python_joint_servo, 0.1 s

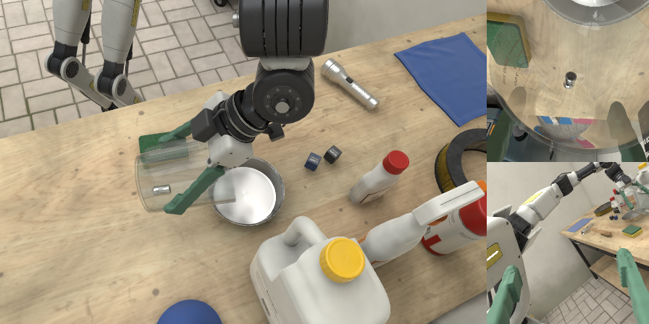R joints 89 36 -40 99 -65 49 -103, 484 -55 311, -41 91 -7, 85 36 -38, 124. L joints 142 69 -122 55 -72 47 24, 586 641 135, 31 -51 -81, 85 52 0, 108. Torso joints 434. Camera 813 796 655, -49 -9 -87, -36 93 10
right.servo_j([1.555, 0.622, -0.699, 1.730, -1.138, 0.858, -1.802])
right.gripper.move(0.124)
left.servo_j([2.484, 1.198, -2.132, 0.966, -1.261, 0.822, 0.415])
left.gripper.move(0.108)
torso.move(0.434)

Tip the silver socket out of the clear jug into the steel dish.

right.servo_j([1.554, 0.623, -0.698, 1.732, -1.137, 0.859, -1.802])
left.servo_j([2.440, 1.229, -2.116, 0.933, -1.220, 0.917, 0.379])
left.gripper.move(0.098)
